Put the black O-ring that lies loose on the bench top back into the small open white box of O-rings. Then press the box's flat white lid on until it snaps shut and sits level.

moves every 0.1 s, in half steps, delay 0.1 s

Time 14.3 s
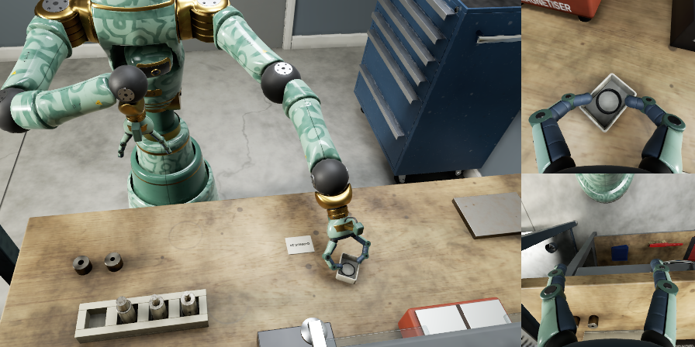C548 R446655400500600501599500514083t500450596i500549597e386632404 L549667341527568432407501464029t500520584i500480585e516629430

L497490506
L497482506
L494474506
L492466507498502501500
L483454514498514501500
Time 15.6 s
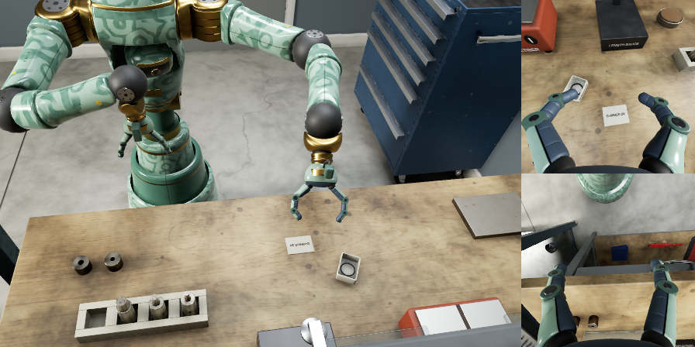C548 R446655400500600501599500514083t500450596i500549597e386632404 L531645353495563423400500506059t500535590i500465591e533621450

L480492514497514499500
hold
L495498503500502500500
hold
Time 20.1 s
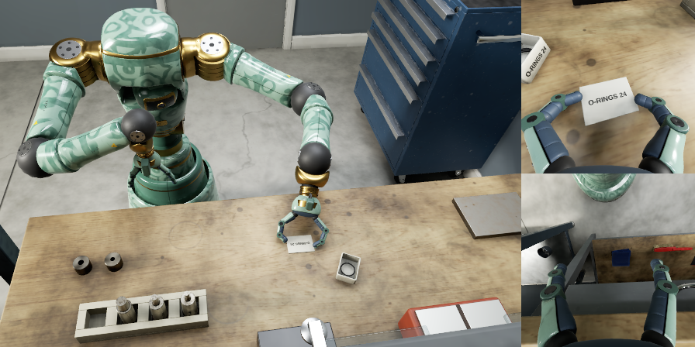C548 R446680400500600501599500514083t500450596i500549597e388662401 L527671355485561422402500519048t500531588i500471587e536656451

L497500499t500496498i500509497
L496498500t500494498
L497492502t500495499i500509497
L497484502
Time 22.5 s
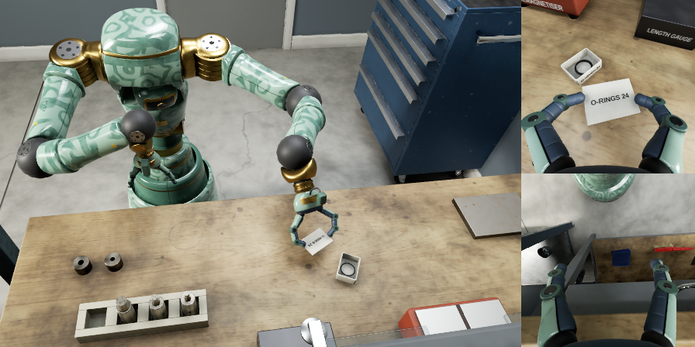C548 R446680400500600501599500514083t500450596i500549597e388662401 L535662351533562429410499457046t500531588i500474586e531652441

L514500492500466500500
L514502492501464502500
L514502492501464502500
L512502493500466500500
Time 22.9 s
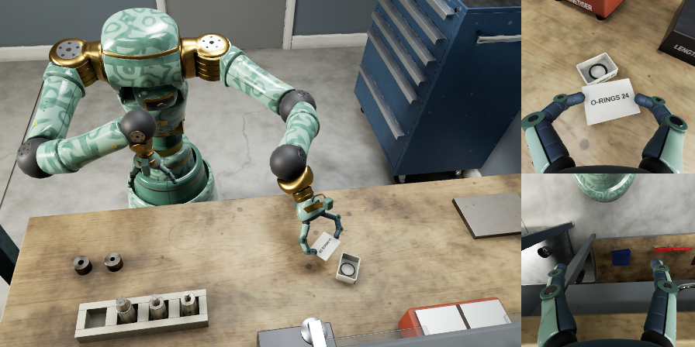C548 R446680400500600501599500514083t500450596i500549597e388662401 L539663349550563440424498435046t500531588i500474586e526652435

L510500494500470500500
L508500498500474500500
L504500500500478500500
L500500500500484500500
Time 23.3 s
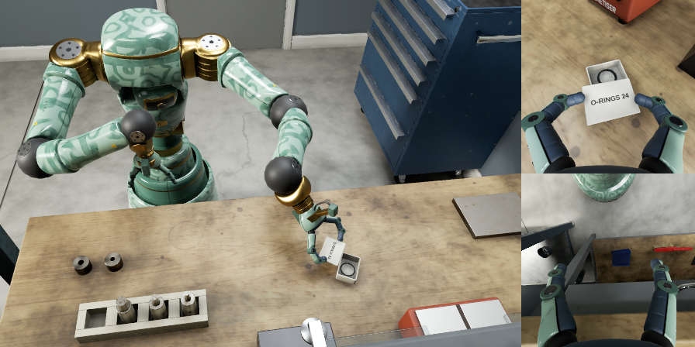C548 R446680400500600501599500514083t500450596i500549597e388662401 L542663347561563452439498421046t500531588i500474586e521650429

L498498501500492500500
hold
hold
L510500494e490488490
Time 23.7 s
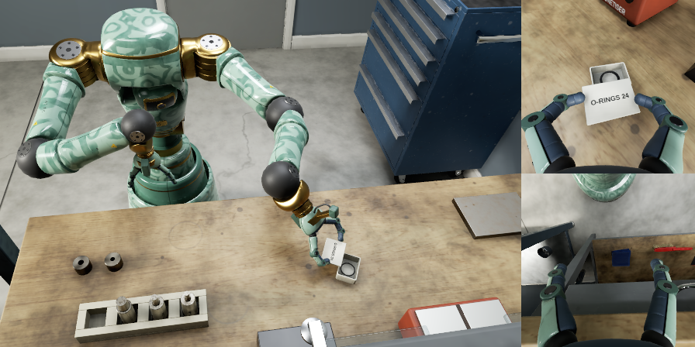C548 R446680400500600501599500514083t500450596i500549597e388662401 L542663347564563455444498417046t500531588i500474586e520650428

L522502485501500502500e480482486
L523502484e477480479
L521502488
L516500491498500501500
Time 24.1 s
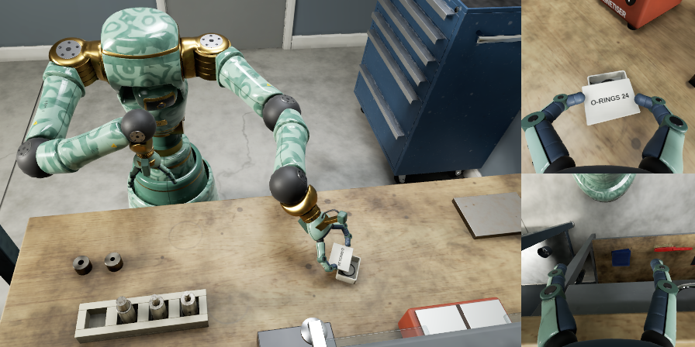C548 R446680400500600501599500514083t500450596i500549597e388662401 L547664344563564456444498417046t500531588i500474586e517647426

L513502495
L507502496
L503502501
L499500503
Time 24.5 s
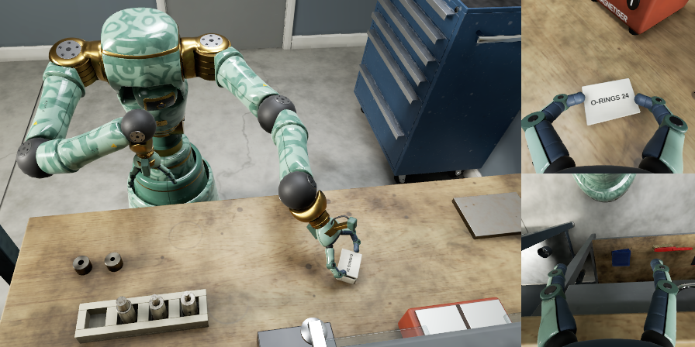C548 R446680400500600501599500514083t500450596i500549597e388662401 L550665342563564455444497417046t500531588i500474586e515646424

hold
hold
hold
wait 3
L497498506t500494498i500507499
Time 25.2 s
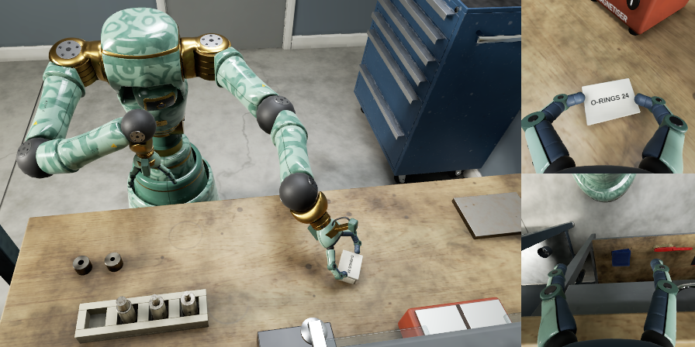C548 R446680400500600501599500514083t500450596i500549597e388662401 L550665342563564455444497417046t500531588i500474586e514646424

hold
hold
hold
L498500504t500492498i500513496
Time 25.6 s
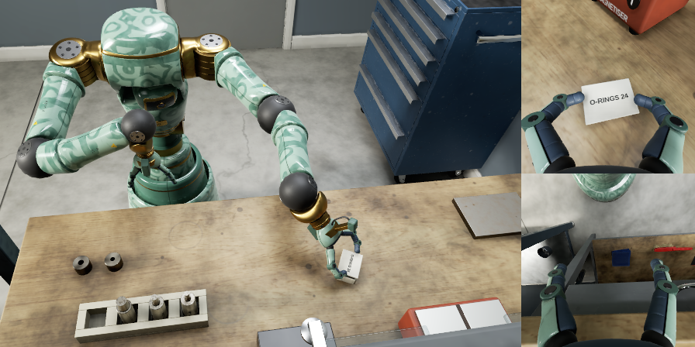C548 R446680400500600501599500514083t500450596i500549597e388662401 L550665342563564455444497417046t500530587i500473586e515646424

L498502504t500489497i500517494
L498502504
Lt500492498i500513496
Lt500506501i500492503
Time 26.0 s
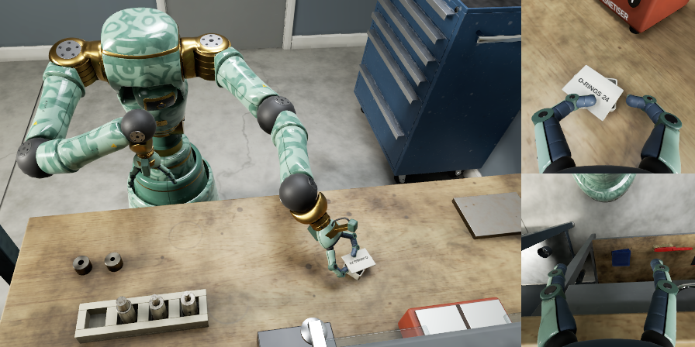C548 R446680400500600501599500514083t500450596i500549597e388662401 L550666342563564455444497417022t500521585i500487582e515647424

Lt500512504i500479509
Lt500512504
Lt500508503i500487504
Lt500504502
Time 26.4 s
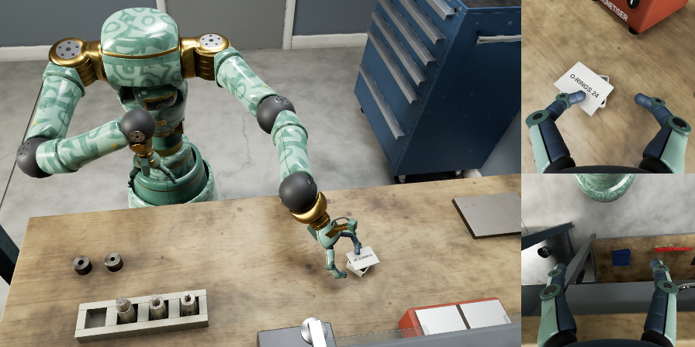C548 R446680400500600501599500514083t500450596i500549597e388662401 L549666342563564455444497417051t500534589i500472589e515646424

Li500493501
L500500504i500492501
L500496504i500491501
L498492505i500492501
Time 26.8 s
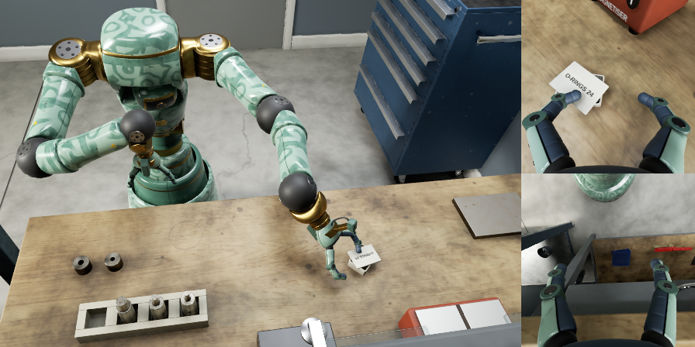C548 R446680400500600501599500514083t500450596i500549597e388662401 L550665342563564455444498417057t500535590i500467590e514646424

L498490504i500494501
Li500499501
Li500503500
hold
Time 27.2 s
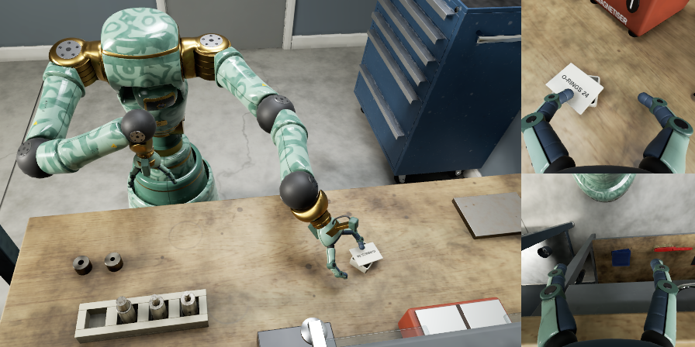C548 R446680400500600501599500514083t500450596i500549597e388662401 L550664342563564455444497417061t500535590i500463591e514646424

hold
L499494507500510500500
L502492508502522499500t500499498i500502498
L507490512502528499500t500499502i500505500
L510488513502532499500t500493501i500512499
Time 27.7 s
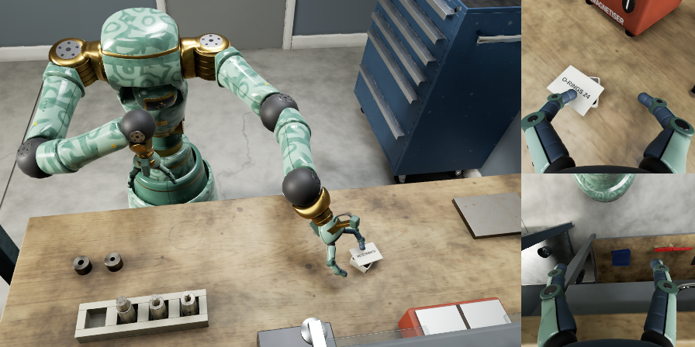C548 R446680400500600501599500514083t500450596i500549597e388662401 L550664343558564450436498423057t500534589i500466590e519646428

L517490518502534499500t500499499i500501500
L521496520502536499500t500497499i500506499
L521500520502536499500t500503498i500494499
L519502517502534499500t500500501i500502499
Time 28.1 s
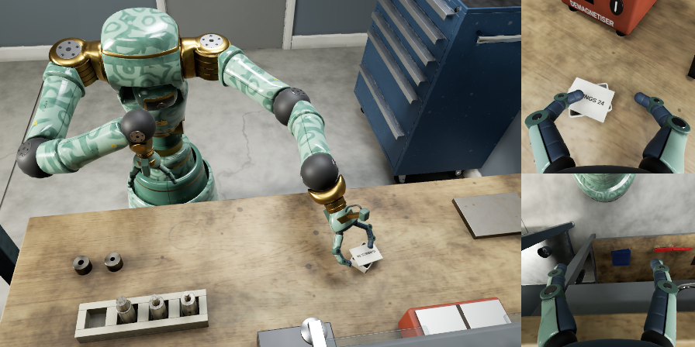C548 R446680400500600501599500514083t500450596i500549597e388662401 L554663346544565438419499442048t500531590i500472589e526647435

L514504513502530499500t500502499i500495500
L509506511500526500500i500496500
L505504509500520500500
L501502506500514500500
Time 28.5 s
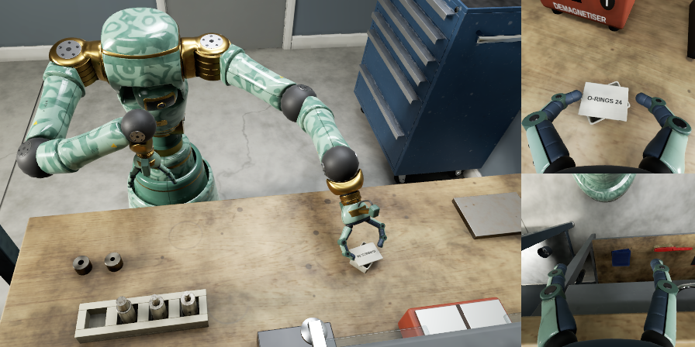C548 R446680400500600501599500514083t500450596i500549597e388662401 L557664348530565430408500460054t500533589i500468589e529649438

L498500504502508499500
hold
L497498502500500500500
hold
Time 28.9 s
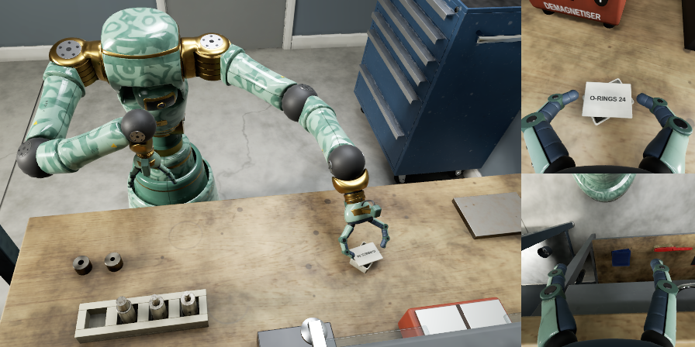C548 R446680400500600501599500514083t500450596i500549597e388662401 L557664348527565429406500465055t500533589i500467589e529649439

hold
L498502504
L499508503
L499508503
L497506502
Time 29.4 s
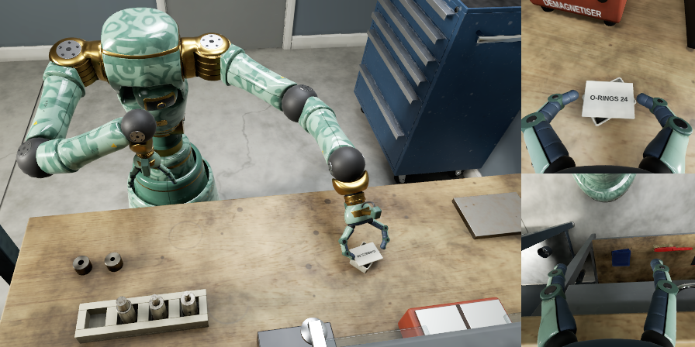C548 R446680400500600501599500514083t500450596i500549597e388662401 L558666348527565429406500465056t500533589i500467589e529649439

hold
L497500502
Lt500498497i500505496
Lt500496496
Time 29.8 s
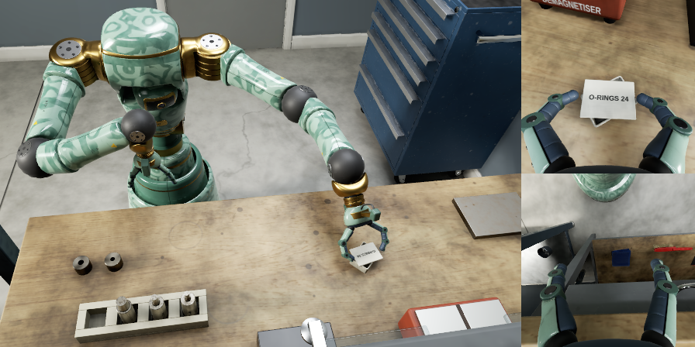C548 R446680400500600501599500514083t500450596i500549597e388662401 L558667347527565429406500465054t500533588i500468588e529650438

Li500505497
Li500503498
Lt500495499i500501500
L498498504t500489499i500505500
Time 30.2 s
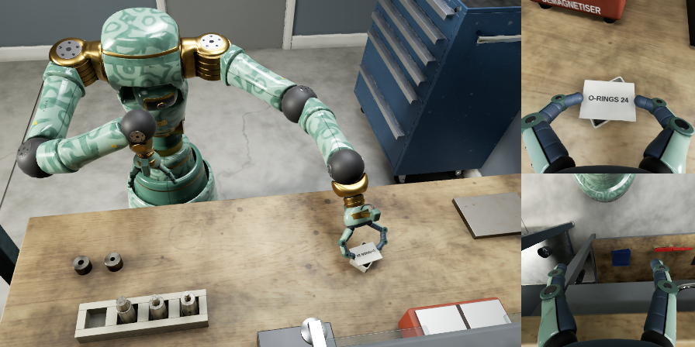C548 R446680400500600501599500514083t500450596i500549597e388662401 L558667348527565429406500465046t500529585i500472585e529650438

Li500504500
L498496504t500490498i500509498
Lt500490498i500512497
L498494504
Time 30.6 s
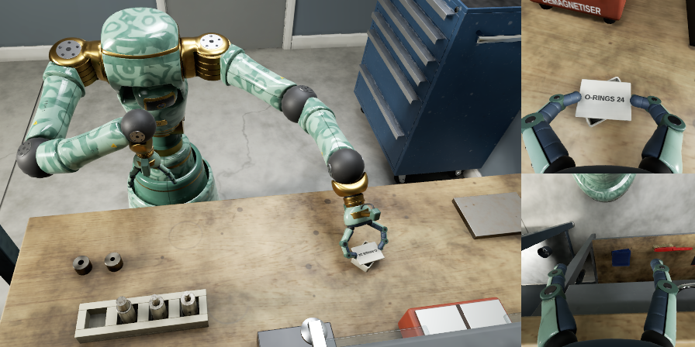C548 R446680400500600501599500514083t500450596i500549597e388662401 L558667348527565429406500465045t500526585i500470587e529649439

L497490502
L497486502t500491497
L497484502
L498488504
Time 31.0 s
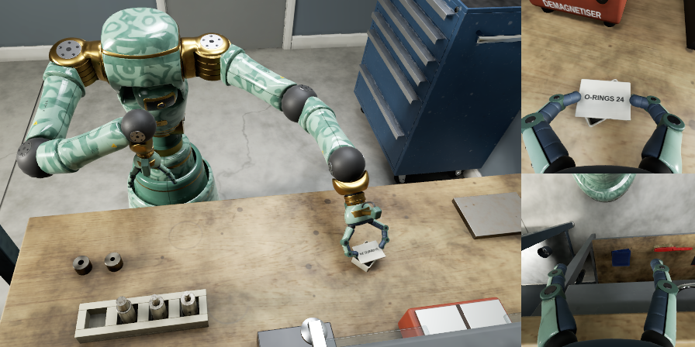C548 R446680400500600501599500514083t500450596i500549597e388662401 L558664348527565429406500465045t500526586i500470587e529649438

hold
hold
hold
L497498502500488500500
L497498502502476499500
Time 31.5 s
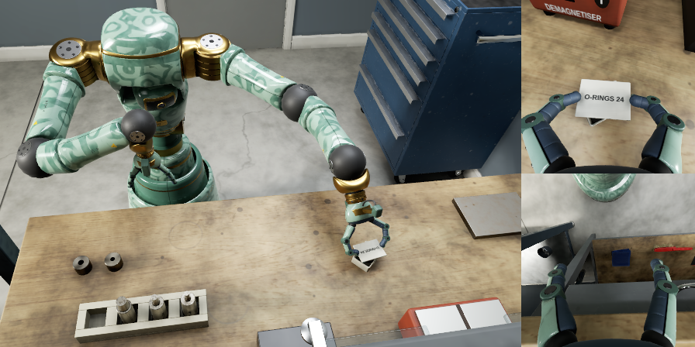C548 R446680400500600501599500514083t500450596i500549597e388662401 L558664348527565429407500464045t500526586i500470587e529648438

L495498503503468501500
L497500502503464501500
L497500502503462501500
L497500502502462499500
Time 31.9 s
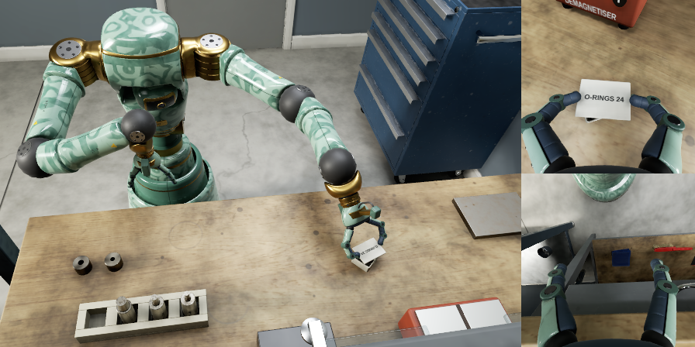C548 R446680400500600501599500514083t500450596i500549597e388662401 L558664348541567438416501446045t500526586i500470587e527648436

L497500502502466499500
L497502502500470500500
L497502502500476500500
L498502504502482499500
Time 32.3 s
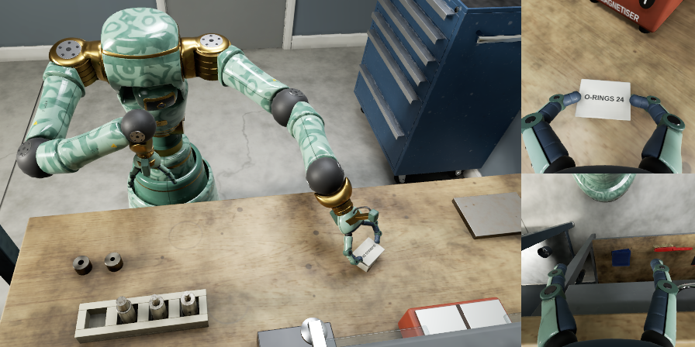C548 R446680400500600501599500514083t500450596i500549597e388662401 L558665348556567452434501425045t500526586i500470587e521646430

L498502504
L498502504
L498502504
hold
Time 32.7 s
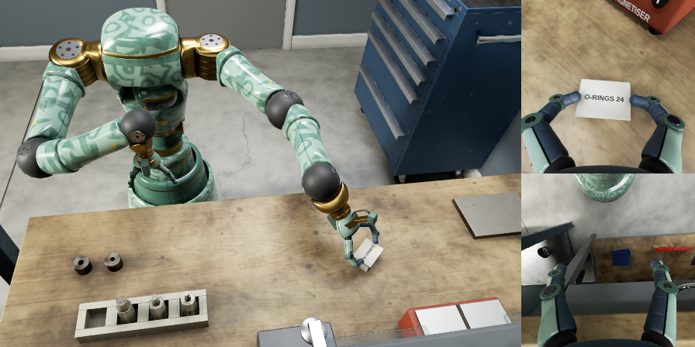C548 R446680400500600501599500514083t500450596i500549597e388662401 L558666348559568456438502421045t500526586i500470587e520646428

L495500503
L491498500
L488498500
L487498498
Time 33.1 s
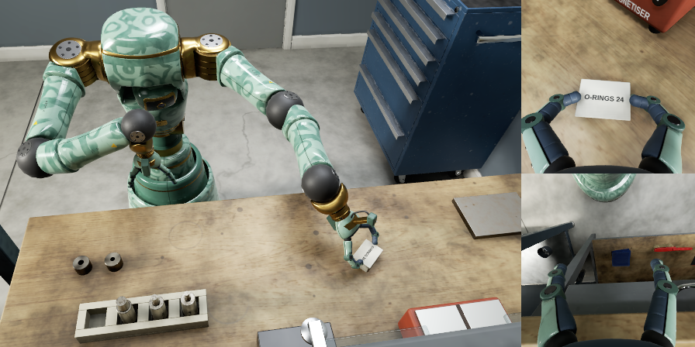C548 R446680400500600501599500514083t500450596i500549597e388662401 L558667347559568456438502421045t500526586i500470587e519646428

L489498497
L490498499
hold
L495498503
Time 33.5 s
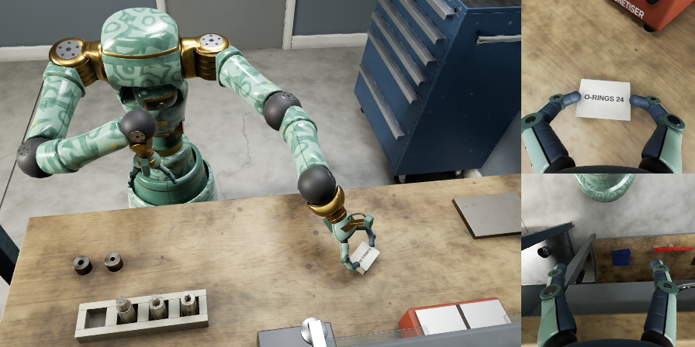C548 R446680400500600501599500514083t500450596i500549597e388662401 L556667346559568456438502421045t500526586i500470587e518646427

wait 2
Lt500492498i500512496
Lt500496499i500506498
Lt500501500i500500501
Lt500503500i500497502
Lt500505502i500495504
Li500495504
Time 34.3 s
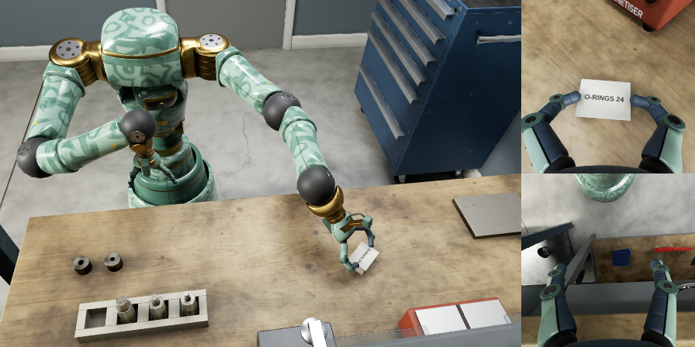C548 R446680400500600501599500514083t500450596i500549597e388662401 L556667346559568456438502421046t500526586i500469587e518646427

Lt500503502
L498494504t500504503i500501500
L496490505t500503502i500502499
L496488505i500502498
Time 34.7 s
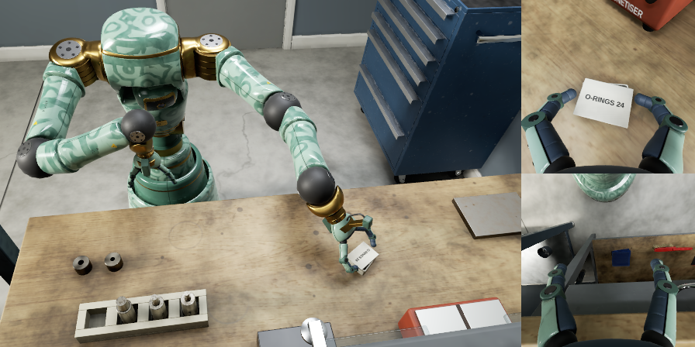C548 R446680400500600501599500514083t500450596i500549597e388662401 L556666346559568456438502421056t500532589i500465591e518646427

L498488504
L498490504t500501499
hold
hold
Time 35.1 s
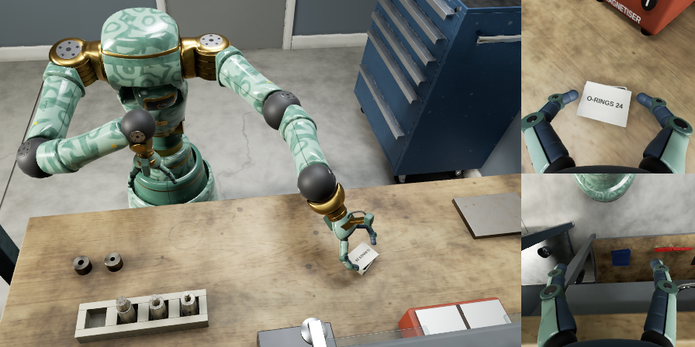C548 R446680400500600501599500514083t500450596i500549597e388662401 L556665346559568456438502421056t500534589i500466589e518645427

L496496505i500501499
L491496512497502502500t500489496i500512496
L484496521498504504500i500512496
L479500528499504503500t500491496i500511497
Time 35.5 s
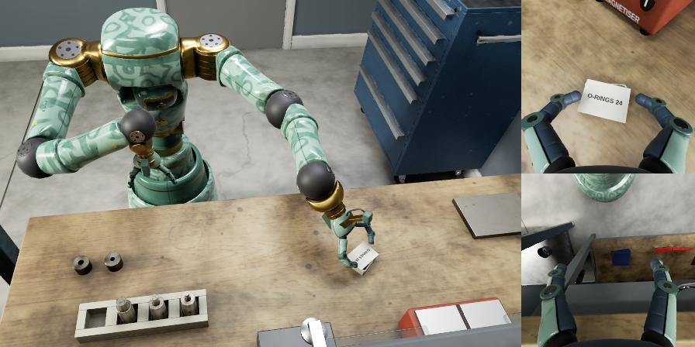C548 R446680400500600501599500514083t500450596i500549597e388662401 L555664348557568454437500422040t500526586i500475586e521646430

L476502527498502501500t500492498
L479504523t500492498i500502498
L484508516t500497500i500503500
L490510510t500500499i500505498
